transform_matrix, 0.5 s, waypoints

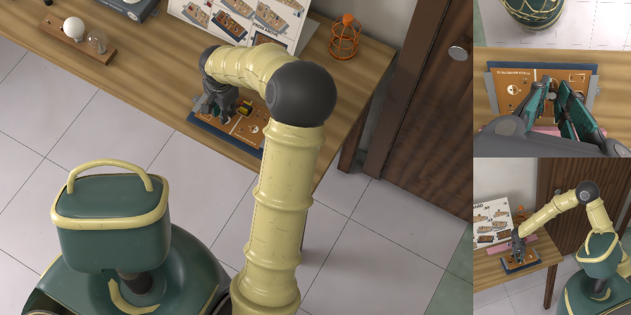R 577 173 874, 0 0 -100, 27 96 0, 19. Camera -65 -340 2360, 33 25 -91, 52 -85 -5
matrix: -0.964 0.267 -0.002 0.577 0.267 0.964 -0.004 0.173 0.001 -0.004 -1.000 0.874; gripper: 0.019

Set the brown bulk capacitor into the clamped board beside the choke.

matrix: -0.965 0.261 -0.002 0.577 0.261 0.965 -0.004 0.172 0.001 -0.004 -1.000 0.870; gripper: 0.010
